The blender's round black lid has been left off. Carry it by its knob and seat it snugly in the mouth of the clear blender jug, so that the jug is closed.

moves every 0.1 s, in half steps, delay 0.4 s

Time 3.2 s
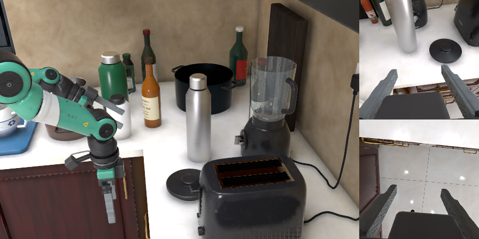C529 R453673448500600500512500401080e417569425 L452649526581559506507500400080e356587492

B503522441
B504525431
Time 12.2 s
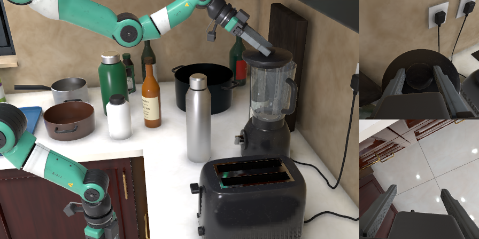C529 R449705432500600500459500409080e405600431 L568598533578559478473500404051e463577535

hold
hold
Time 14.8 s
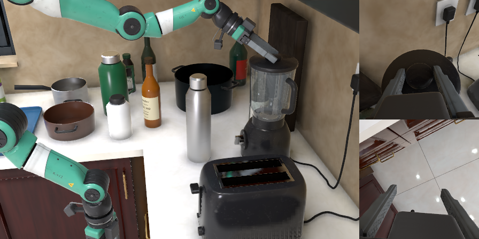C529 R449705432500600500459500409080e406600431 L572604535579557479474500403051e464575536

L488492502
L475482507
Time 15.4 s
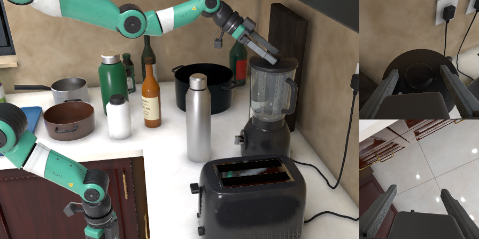C529 R449705432500600500459500409080e406600431 L571604535578559479474499403076e464575536

L400466525
L423474520
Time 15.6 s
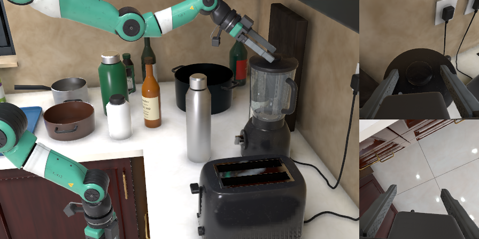C529 R449705432500600500459500409080e406600431 L568602536578559479474500403080e461580537

L452486512
hold
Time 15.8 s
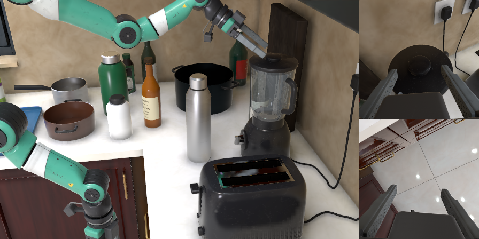C529 R449705432500600500459500409080e406600431 L560598539578559480474500403080e457586538

hold
hold
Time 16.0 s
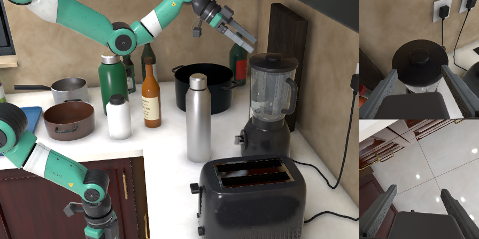C529 R449705432500600500459500409080e406600431 L552595541578559480475500403080e453590539

L500500500
hold
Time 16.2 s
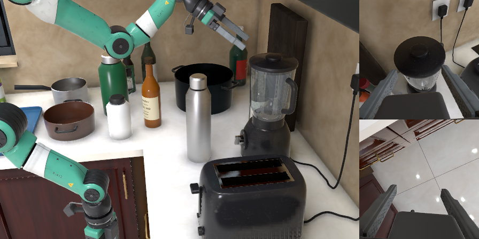C529 R449705432500600500459500409080e406600431 L548594542578559480474500403080e452591539

hold
hold
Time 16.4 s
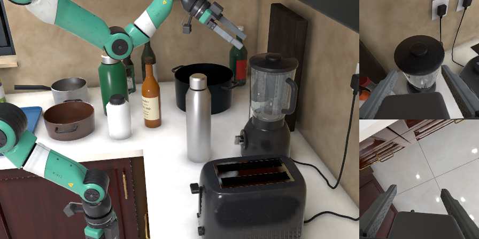C529 R449705432500600500459500409080e406600431 L548594542578559479474500403080e452591539

hold
hold
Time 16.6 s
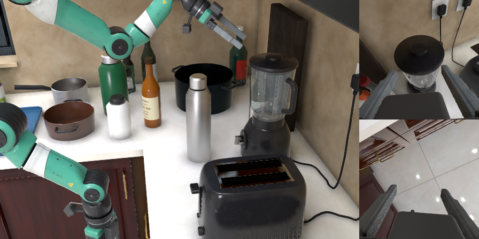C529 R449705432500600500459500409080e406600431 L548594542578559479474500403080e452591539

hold
hold
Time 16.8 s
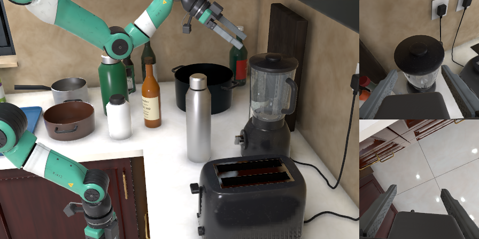C529 R449705432500600500459500409080e406600431 L548594542578559479474500403080e452591539

hold
hold
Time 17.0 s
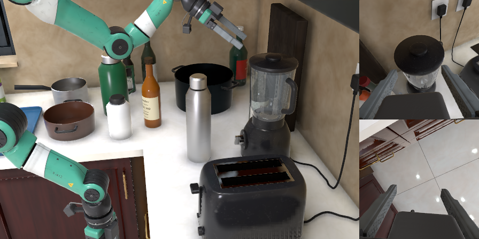C529 R449705432500600500459500409080e406600431 L548594542578559479474500403080e452591539

hold
hold
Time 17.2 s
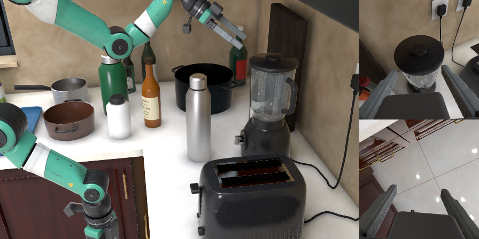C529 R449705432500600500459500409080e406600431 L548594542578559479474500403080e452591539

done
